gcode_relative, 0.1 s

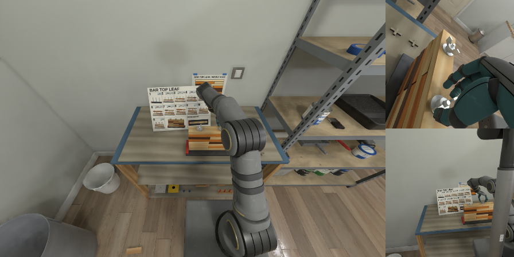R 501 1 224, 0 -1 -100, -34 -94 1, 28, tips 10 22 103, 18 64 105, 2 60 104. Base. Head 0 47. Camera 20 160 712, 68 0 -73, 0 -100 0

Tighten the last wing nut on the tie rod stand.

G91 G1 X-0.5 Y1.1 Z3.9 A-0.2 B0.1 C7.0 S29.5
M100 (thumb) 0.1 -2.0 0.7
M100 (middle) 0.0 1.6 0.2
